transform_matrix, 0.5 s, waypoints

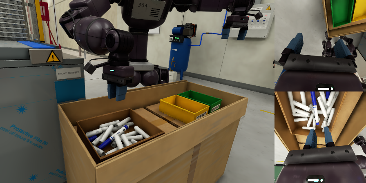R 804 -247 576, 5 -4 -100, -75 -66 -1, 25. L 560 402 803, 0 0 -100, 0 -100 0, 94. Camera 1286 -298 754, -92 23 -32, 23 97 6
right matrix: 0.659 -0.751 0.047 0.804 -0.750 -0.660 -0.044 -0.247 0.064 -0.006 -0.998 0.576; gripper: 0.025
left matrix: 1.000 -0.001 0.003 0.560 -0.001 -1.000 -0.004 0.402 0.003 0.004 -1.000 0.803; gripper: 0.094

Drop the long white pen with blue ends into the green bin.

right matrix: 0.646 -0.762 0.055 0.825 -0.760 -0.648 -0.046 -0.245 0.071 -0.012 -0.997 0.532
left matrix: 1.000 0.000 -0.001 0.560 0.000 -1.000 -0.001 0.402 -0.001 0.001 -1.000 0.803
